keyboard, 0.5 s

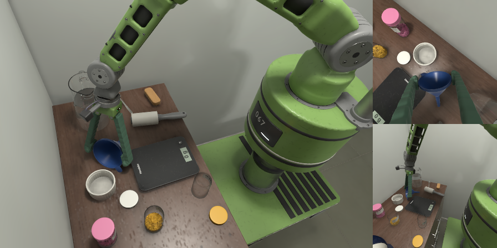R -181 780 473, -7 98 -20, -94 0 33, 117. Camera 836, 8 78 62, 99 -11 0

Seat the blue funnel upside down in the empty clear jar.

> d3 r21 s1 x7
